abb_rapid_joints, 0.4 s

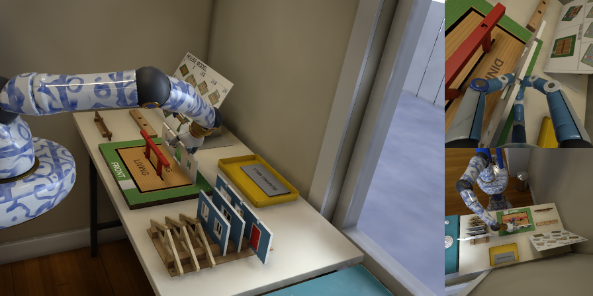R joints 24 76 49 73 -3 44 -4, 617 203 73, -2 71 -70, 100 2 -1, 12, tips 0 -19 146, 9 6 145, -10 6 144. Torso joints 577. Base. Camera 43 -1010 764, 47 76 -46, 88 -46 13
MoveAbsJ [24.1,76.5,48.8,73.4,-3.3,44.5,-4.5], vmax, fine, tool0;
g_MoveTo 12.0;
Set_thumb [0.0,-18.7,146.5];
Set_index [9.2,6.4,144.7];
Set_middle [-10.5,6.2,143.9];
Set_torso [576.6];
Set_base [0.0,0.0,0.0];

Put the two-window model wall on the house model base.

MoveAbsJ [25.0,73.5,49.4,75.2,-2.6,45.2,-3.4], vmax, fine, tool0;
g_MoveTo 24.9;
Set_thumb [0.0,-21.7,146.5];
Set_index [18.0,10.8,146.9];
Set_middle [-17.2,10.4,146.3];
Set_base [0.0,-0.1,0.0];
